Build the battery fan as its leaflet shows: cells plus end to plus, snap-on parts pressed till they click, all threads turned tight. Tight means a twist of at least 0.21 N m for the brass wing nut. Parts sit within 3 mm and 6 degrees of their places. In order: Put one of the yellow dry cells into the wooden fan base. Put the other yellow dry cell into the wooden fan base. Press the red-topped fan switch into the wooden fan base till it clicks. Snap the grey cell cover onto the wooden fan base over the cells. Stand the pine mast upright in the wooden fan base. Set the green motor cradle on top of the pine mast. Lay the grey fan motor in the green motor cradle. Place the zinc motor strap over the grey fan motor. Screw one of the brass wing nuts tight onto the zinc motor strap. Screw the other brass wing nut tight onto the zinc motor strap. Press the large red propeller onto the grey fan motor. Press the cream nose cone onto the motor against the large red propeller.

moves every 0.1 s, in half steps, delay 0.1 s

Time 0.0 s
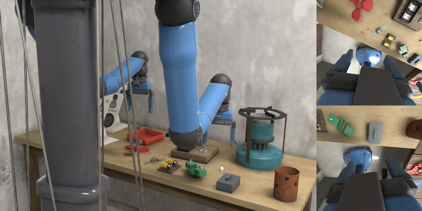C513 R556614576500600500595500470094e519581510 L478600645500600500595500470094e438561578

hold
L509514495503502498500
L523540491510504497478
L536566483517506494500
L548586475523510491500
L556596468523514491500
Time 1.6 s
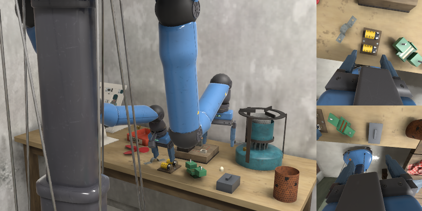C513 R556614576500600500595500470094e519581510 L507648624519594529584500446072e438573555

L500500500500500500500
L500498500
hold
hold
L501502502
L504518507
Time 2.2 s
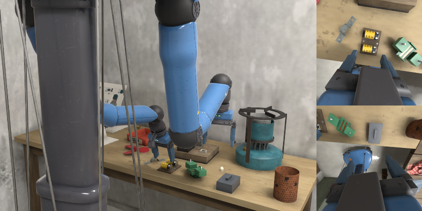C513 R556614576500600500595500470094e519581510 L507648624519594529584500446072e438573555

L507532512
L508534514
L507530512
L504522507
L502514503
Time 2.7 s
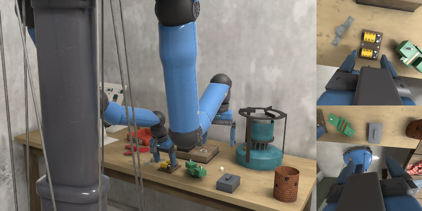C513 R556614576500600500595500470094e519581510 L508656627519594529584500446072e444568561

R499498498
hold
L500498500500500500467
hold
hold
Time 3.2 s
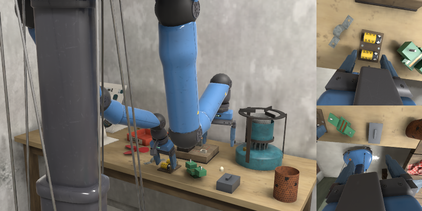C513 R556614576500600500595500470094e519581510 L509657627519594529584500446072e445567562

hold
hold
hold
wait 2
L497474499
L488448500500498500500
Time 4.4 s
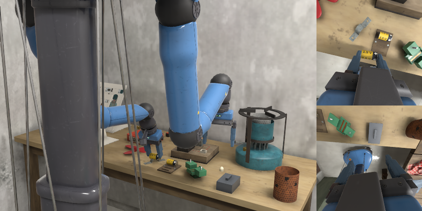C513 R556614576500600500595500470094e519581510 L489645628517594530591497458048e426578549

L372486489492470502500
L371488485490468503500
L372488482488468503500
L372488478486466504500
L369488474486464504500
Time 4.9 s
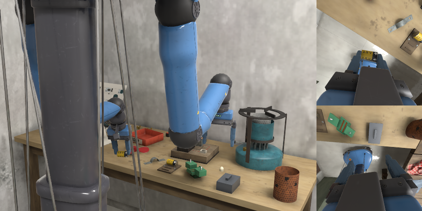C513 R556614576500600500595500470094e519581510 L450641624506597523599496490048e412582538

L371488473485462502500
L374486469483460503500
L376484466482458501500
L378484465482458501500
L391484468484462500500
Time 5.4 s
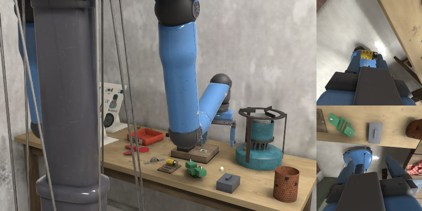C513 R556614576500600500595500470094e519581510 L418637616500600510597497524048e408583531

L412486471486466499500
L441490480490476499500
L468494489494488501500
L485496495497494502500
hold
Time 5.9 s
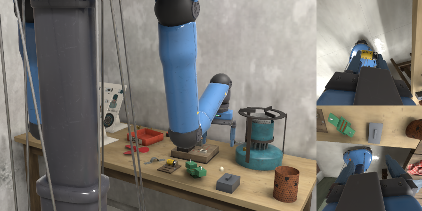C513 R556614576500600500595500470094e519581510 L401635611499600500589500545048e407583531

hold
hold
B502501496
B508502486
B516504472
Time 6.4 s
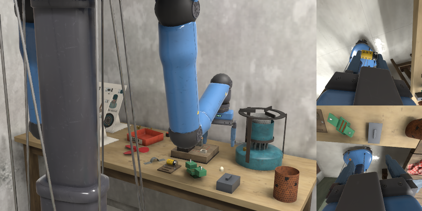C513 R557614575500600500595500468094e519581510 L403634612499600500590500544048e408583533

B523505458
B528506449
B531506444
B531506443
B529506447
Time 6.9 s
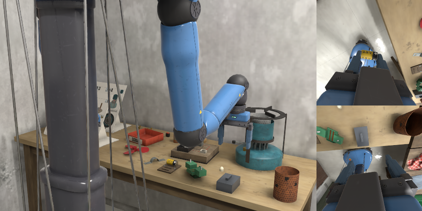C513 R574615570500600500587500450094e524581512 L430635636499600500597501526048e419583557

B524506455
B518504467
B510502481
B504502490
B506505484
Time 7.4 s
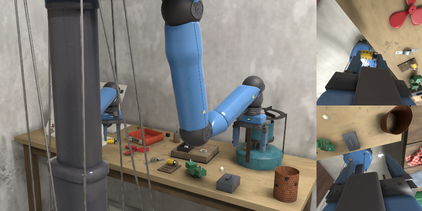C513 R583615564500600500581500441094e526581513 L447635647499600500599501515048e427583569

B514509469
B521513454
B526516444
B529518438
B528517439
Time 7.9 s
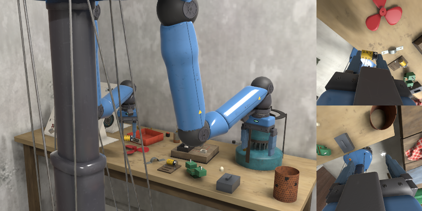C513 R590614555500600500569500427094e526581515 L472635660499600500600501497048e438583587

B524514445
L497496492501500498500 B519511456
B511508472
B504504487
B504505488
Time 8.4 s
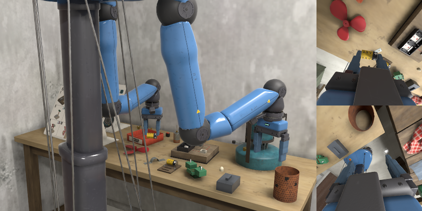C513 R596615546500600500558500418094e526581516 L493635667500600500598500483048e449583600

B510511474
B516519457
B521524446
B524527440
L503502505 B524527439
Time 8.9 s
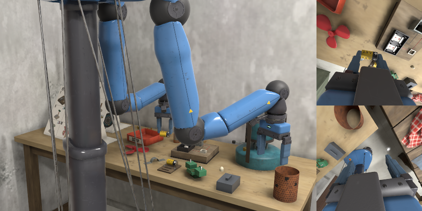C513 R596614537500600500543500410094e522581519 L515635674500600500594500466048e461583615

B520523445
B516518457
B510511472
hold
hold
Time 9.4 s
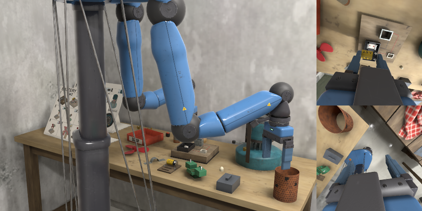C513 R596614530500600500530500405094e520581522 L535635677500600500589500454048e473583625

hold
hold
hold
hold
hold
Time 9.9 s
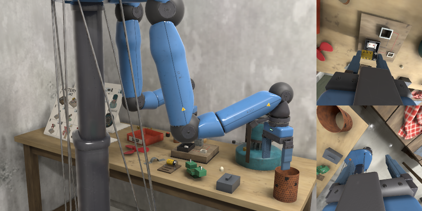C513 R596614530500600500531500405094e520581522 L534635677500600500589500454048e473583625

hold
hold
hold
L506512498500502500500
L514522499
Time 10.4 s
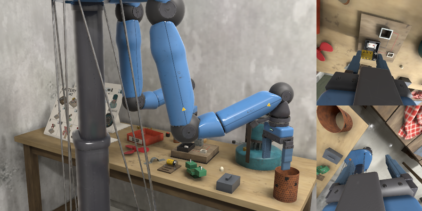C513 R596614530500600500531500405094e520581522 L535636676500600500588500453048e473583625

L512522501500502500500
L504516500
L500508500
hold
hold
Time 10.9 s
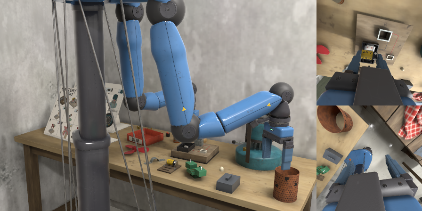C513 R596614530500600500531500405094e520581522 L536639676500600500588500452048e474583626

hold
hold
hold
hold
hold
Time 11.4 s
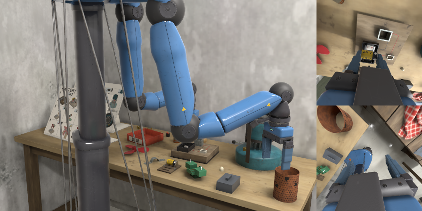C513 R596614530500600500531500405094e520581522 L536639676500600500588500452048e474583626

L502508500
L502518502
L502522502
L502520500
L500518500
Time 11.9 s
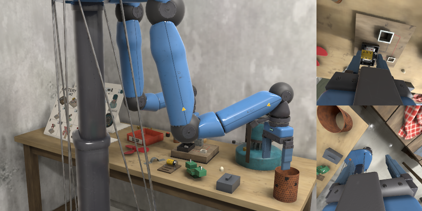C513 R596614530500600500531500405094e520581522 L537644676500600500588500452048e474583626

L500514500
L500514500
L500514500
L498512500
L500512500
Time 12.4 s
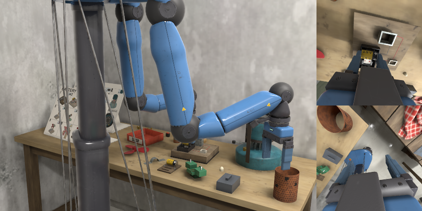C513 R596614530500600500531500405094e520581522 L537648677500600500588500452048e474583626

L500514500
L500518500
L500520500
hold
hold
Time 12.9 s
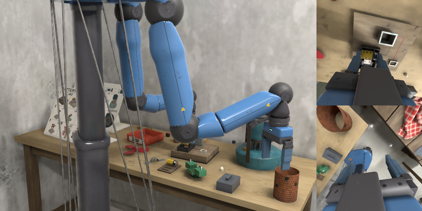C513 R595614529500600500531500405094e520581522 L537648677500600501588500452048e475582627

L500512500
L498504500
L500498498
L500494498500500500500
hold
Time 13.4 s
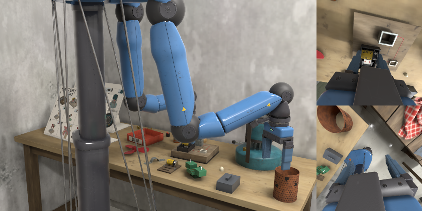C513 R596614530500600500531500405094e520581522 L537648677500600501588500452048e474583626

hold
hold
L500496500
hold
hold
L500496500500500500513
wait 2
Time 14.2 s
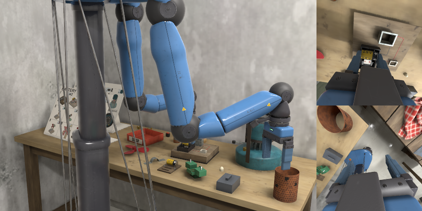C513 R596614530500600500531500405094e520581522 L537648677500600501588500452048e474583626

hold
hold
hold
hold
hold
L498474498
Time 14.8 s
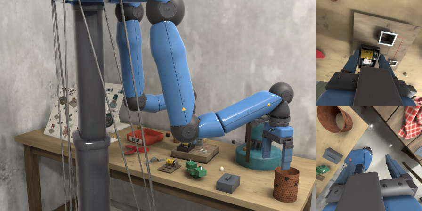C513 R596614530500600500531500405094e520581522 L537648677500600501588500452061e474583626

L497450492500500498512
L488452465502498494500
L477468432507498490500
L466480405507500488500
L459490393503504490500
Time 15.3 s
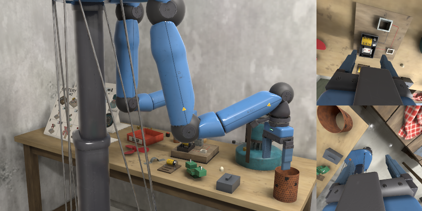C513 R596614530500600500531500405094e520581522 L532637663507600505588496453073e461582617

L449508392498508496500
L443526402496510502500
L445540424493510510500
L453546449493508514500
L468536470495504510500
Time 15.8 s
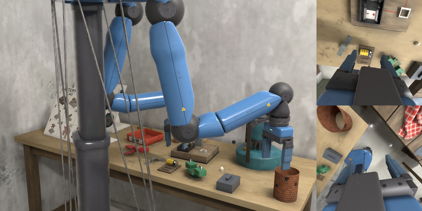C513 R595614530500600500531500405094e520581522 L518645640503600502584498446073e442578613

L481522483496502506500
L491508491
hold
L500500500
hold
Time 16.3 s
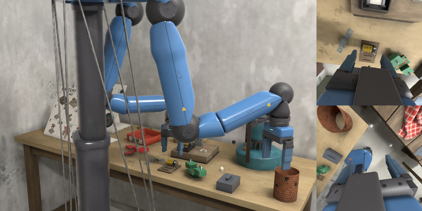C513 R596614530500600500531500405094e520581522 L516647638500600500584499446073e440577613

hold
hold
L500518500
L500536500502500502500
L500538500
L502534500
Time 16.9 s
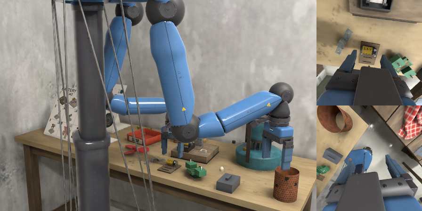C513 R596614530500600500531500405094e520581522 L516653638500600500584501446073e442578614

L500524500
L500514500
hold
hold
L500500500500500500467
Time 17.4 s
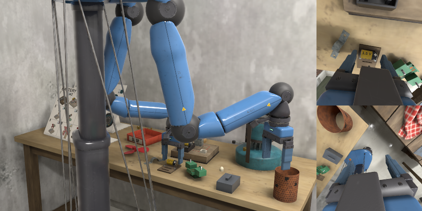C513 R596614530500600500531500405094e520581522 L516658638500600501584501446073e443578614

hold
hold
hold
hold
hold
hold
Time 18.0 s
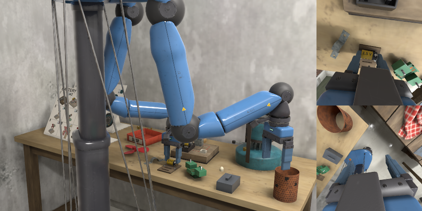C513 R596614530500600500531500405094e520581522 L516658638499600501584501446048e443578614

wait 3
L498474502
L498450506
L498440524500496502500
L501438546498490502500
L511438569498490502500
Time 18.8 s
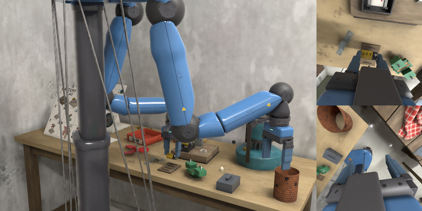C513 R596614530500600500531500405094e520581522 L516647642499600500585501448048e444578611

L524442584500492502500
L548458587502494500500
L567476581
L562496562
L547512543502500498500
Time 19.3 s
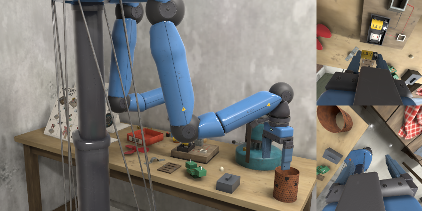C513 R596614530500600500531500405094e520581522 L527636663499600500588501452048e464582619

L525518522502500498500
L506516504
hold
L498502500
hold
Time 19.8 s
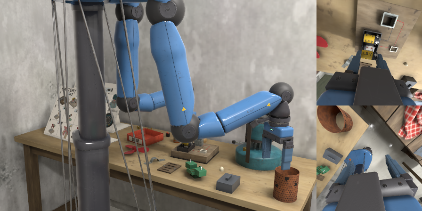C513 R596614530500600500531500405094e520581522 L532639667500600500588501452048e467583621

hold
hold
hold
hold
L500508498
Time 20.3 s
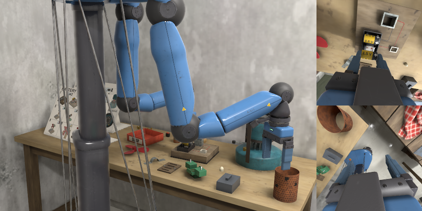C513 R596614530500600500531500405094e520581522 L532640668499600500588501452048e467583621

L500518500500502498500
L500520500
L500520500
L500518500
L500514500
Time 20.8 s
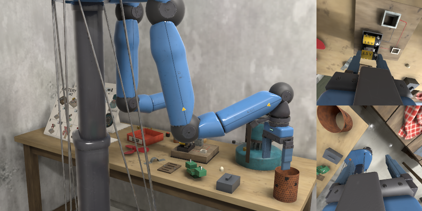C513 R596614530500600500531500405094e520581522 L532645668500600500587500452048e467583621

L500514500
L500514500
L500512500
L500512500
L500514500
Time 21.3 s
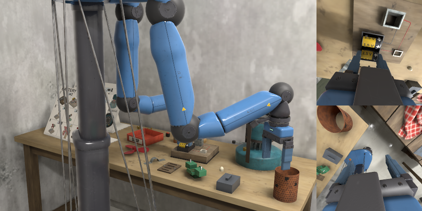C513 R596614530500600500531500405094e520581522 L532648668500600500588500452048e467583621

L500518500
L498520500
hold
hold
L500512500
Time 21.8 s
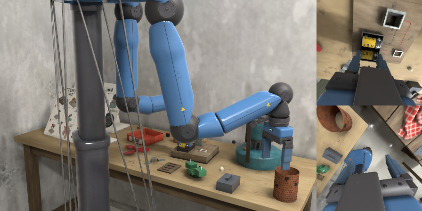C513 R595614529500600500531500405094e520581522 L532648668501600501587500452048e467583621

L500502500500500500500
L500498498
L500494498
hold
hold
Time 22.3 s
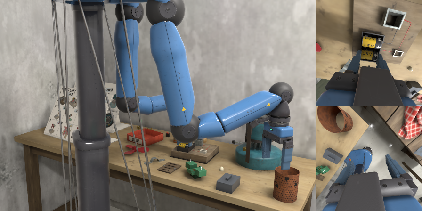C513 R596614530500600500531500405094e520581522 L532648668501600501587500452048e466583620

hold
hold
hold
L500496500500500500513
hold
hold
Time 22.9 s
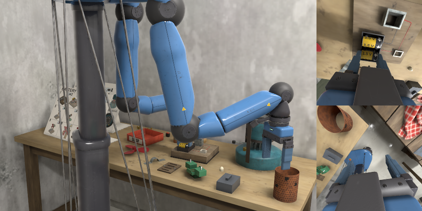C513 R596614530500600500531500405094e520581522 L532648668501600501587500452061e467583620

L500498498
hold
hold
hold
L498472500
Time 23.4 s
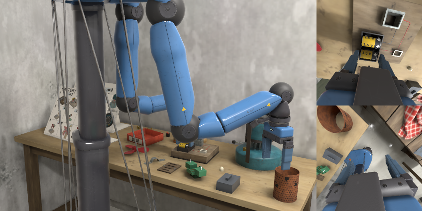C513 R596614530500600500531500405094e520581522 L532648667501600501587500452061e467583621

L498448506502500498500
L497450540507500490500
L495462576511500485488
L489468603517500481500
L484472619521502481500
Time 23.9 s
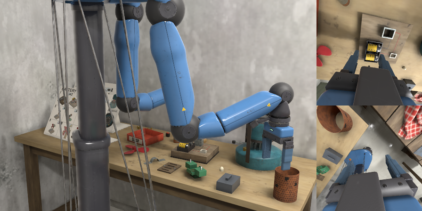C513 R596614530500600500531500405094e520581522 L531636682511599509587494451061e468583620

L479470625525502484500
L475468625527502488500
L470468622529502490500
L466472620528502494500
L462486620524502500500
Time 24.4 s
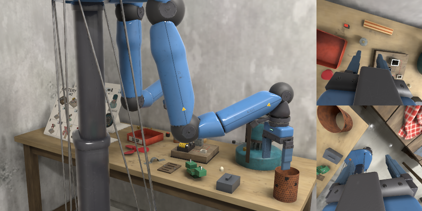C513 R596614530500600500531500405094e520581522 L523628716523592532585496448049e472583627

L460510616516504503500
L463546600503504508500
L468574580491504511500
L476582555483504511500
L484576531481504511500
